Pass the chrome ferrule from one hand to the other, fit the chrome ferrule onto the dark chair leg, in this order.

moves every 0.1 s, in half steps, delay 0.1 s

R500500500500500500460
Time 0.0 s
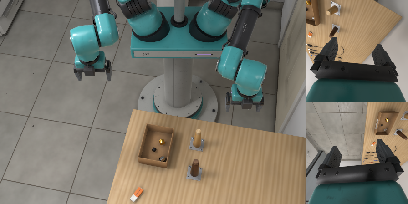C558 R435780453500600500600500497094 L565796428500600500600500497094

R512514492500498500460
R532536480498494500460
R550556469498490500460
R558564465496486498460
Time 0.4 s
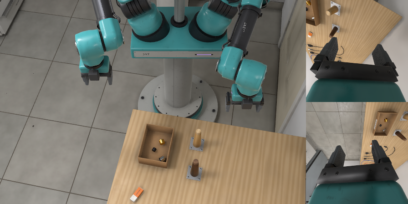C558 R439785450500600499600500500068 L565796428500600500600500497094

R563570461494482498460
R565570461494480498500
R565568461494478498500
R565570461494478498500
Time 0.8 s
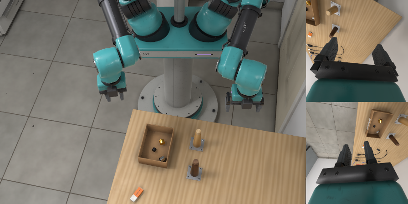C558 R453800442502600496599499513032 L564796428500600500600500497094

R563570463494478498500
R563570461494476498500
R563568461492476498500
R565570461492476498500
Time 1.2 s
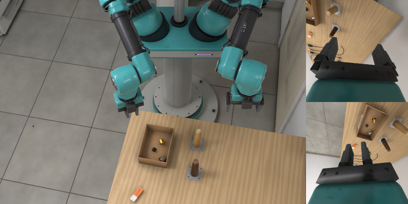C558 R467815433504600492595499530024 L564796428500600500600500497094

R565570463494476498500
R563570461494478498500
R559576463494480498500
R548578469494482498500
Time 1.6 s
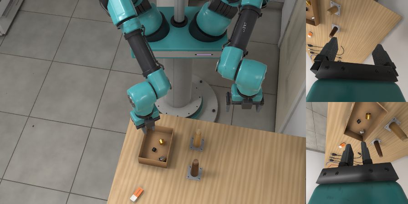C558 R481831425507599488588499547024 L565796428500600500600500497094

R538586473494484498500
R524588480496486498500
R512574486
R506552492498496500500
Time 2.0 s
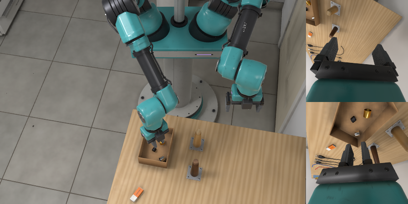C558 R488849419510599487583500556024 L565796428500600500600500497094

R502528496
R500514498
hold
R500500500
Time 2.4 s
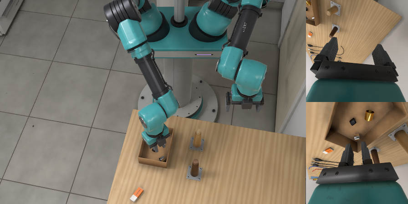C558 R489855419510599486582500557024 L565796428500600500600500497094

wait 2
R498504500
R500522496500502498500
R502542494500504498500
R504554494
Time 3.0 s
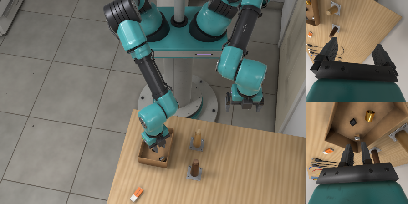C558 R488857418510598486582500557024 L565796428500600500600500497094

R504556494
R504552492
R504540492
R502528496
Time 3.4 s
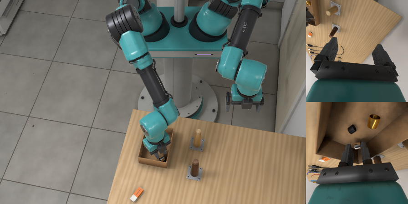C558 R489869417510598486583500556024 L565796428500600500600500497094

R500518498
R500510500
R502506500
hold
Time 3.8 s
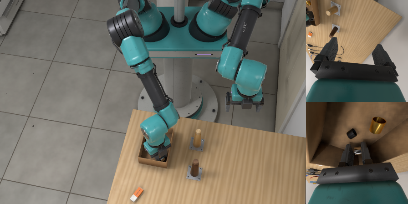C558 R490873416510598486583500556024 L565796428500600500600500497094

hold
hold
R500500500500500500496
hold
hold
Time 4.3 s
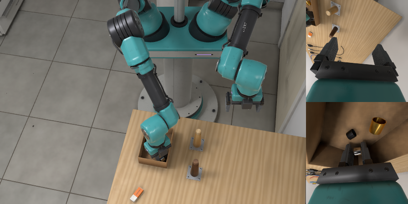C558 R490873416510598486583500556022 L565796428500600500600500497094

R500500500500500500496
hold
R500500500500500500496
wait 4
R498474502 L480508498496510504460
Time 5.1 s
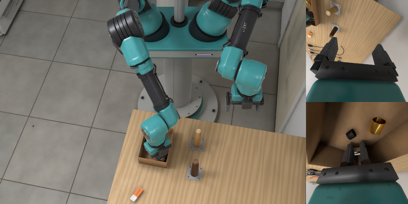C558 R490873416510598486583500556018 L565796428500600500600500497094

R496446504 L460516495492520506460
R496420506 L452518493490526508460
R496412508502500500500 L454518493488530510460
R498420508508504490500 L456516495486532512464
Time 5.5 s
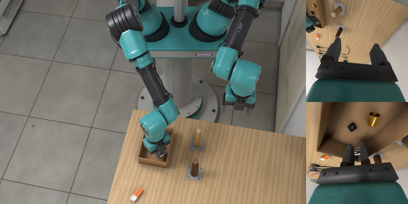C558 R489864417510598485583500556018 L558799427496600495599503485074

R502444508514506478500 L460516495488532512500
R506460506516506470500 L462514493488532512500
R510466506518506468500 L462514493486532510500
R512472504518506468500 L464512496488530510500
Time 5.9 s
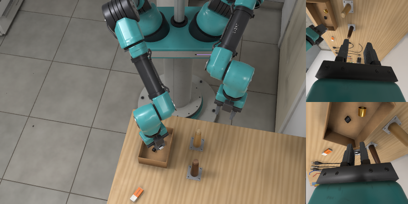C558 R489850419523597493584484552018 L549802426486598488591509461038

R512474504518506468500 L466512498488530510500
R512478504520506468500 L466512496488530512500
R514476504520506466500 L464512496488532512500
R516478504518506466500 L466514496488532510500
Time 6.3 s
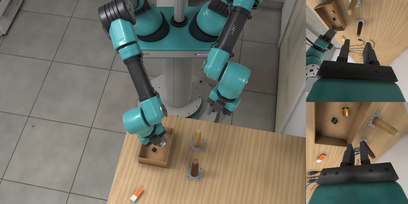C558 R492844420545589504579458544018 L541805425475595483579510440038

R516476504518506468500 L466514498486532510500
R518480504518506468500 L466516498488530512500
R518480504518506468500 L468518498488530512500
R520480502518506468500 L468520496488532510500
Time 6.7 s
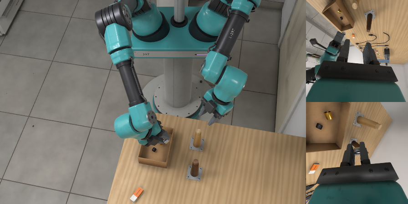C558 R496838421565575513568435534018 L533808424464591482562509422038

R520478502518506468500 L468520496488532510500
R524480504518506468500 L466526496488530512500
R526478504518506468500 L466530496488530512500
R526478502518506468500 L466536496488530510500
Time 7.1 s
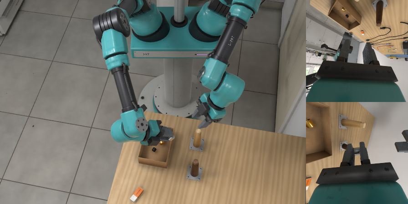C558 R501834422581555519552417521018 L526813423452586483541505409038

R526476502516506472500 L468542496490526508500
R526478502512504480500 L474538496494516506500
R524482502506502490500 L482528496
R516490502 L490514496
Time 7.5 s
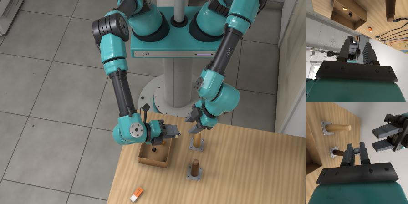C558 R506829422591536521535407508018 L519822422444582487523500403038

R506496502500500498500 L494508498500500500500
hold
R500500500
hold
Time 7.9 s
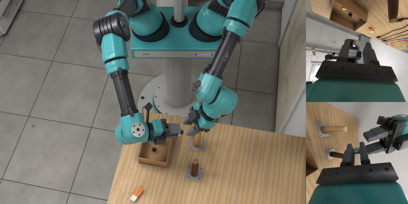C558 R508827423592534521533406508018 L518824422444582487523500403038

hold
hold
L488518496
L478534494
L478534494
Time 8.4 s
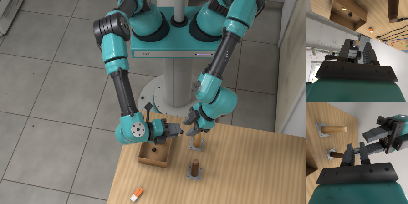C558 R509827423592534521533406508018 L517825421444582487523500403038

L484522496
L490512498
L496506500
hold
